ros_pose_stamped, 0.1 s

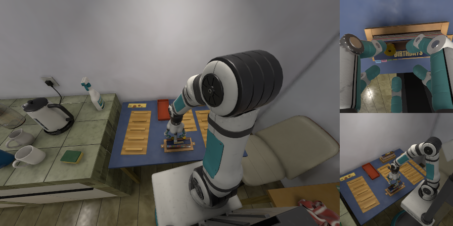R 398 37 132, 0 0 -100, -93 -38 0, 58, tips 0 -37 146, 35 -12 146, 22 30 147, -21 30 146, -35 -11 146. Base. Camera 16 169 844, 62 -16 -77, -24 -97 0
pose: {position: {x: 0.3984, y: 0.0366, z: 0.1318}, orientation: {x: -0.829, y: 0.559, z: -0.001, w: 0.001}}
gripper: {position: 0.0577}
thumb: {thumb_x: 0.0000, thumb_y: -0.0370, thumb_z: 0.1463}
index: {index_x: 0.0352, index_y: -0.0118, index_z: 0.1461}
middle: {middle_x: 0.0216, middle_y: 0.0296, middle_z: 0.1468}
ring: {ring_x: -0.0213, ring_y: 0.0300, ring_z: 0.1463}
little: {little_x: -0.0346, little_y: -0.0107, little_z: 0.1461}
base: {forward: 0.0000, left: 0.0000, turn_left: 0.000}

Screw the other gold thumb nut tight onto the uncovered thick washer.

pose: {position: {x: 0.3981, y: -0.0066, z: 0.1553}, orientation: {x: -0.829, y: 0.559, z: 0.000, w: -0.001}}
gripper: {position: 0.0579}
thumb: {thumb_x: 0.0000, thumb_y: -0.0371, thumb_z: 0.1463}
index: {index_x: 0.0353, index_y: -0.0119, index_z: 0.1461}
middle: {middle_x: 0.0221, middle_y: 0.0298, middle_z: 0.1467}
ring: {ring_x: -0.0213, ring_y: 0.0302, ring_z: 0.1462}
little: {little_x: -0.0347, little_y: -0.0108, little_z: 0.1460}
base: {forward: -0.0001, left: 0.0000, turn_left: 0.000}
